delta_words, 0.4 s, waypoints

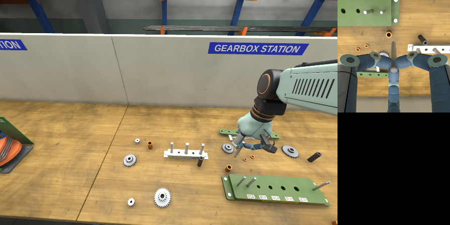R 270 415 284, 0 100 0, -84 0 55, 6, tips 0 -11 131, 10 5 131, -10 6 131. Base. Camera 646, 0 66 75, 100 0 0

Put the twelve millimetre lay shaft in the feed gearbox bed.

R right 80 down 23 near 51 tipaway 0 close 6t500506496i492496493m508495493 B500500500
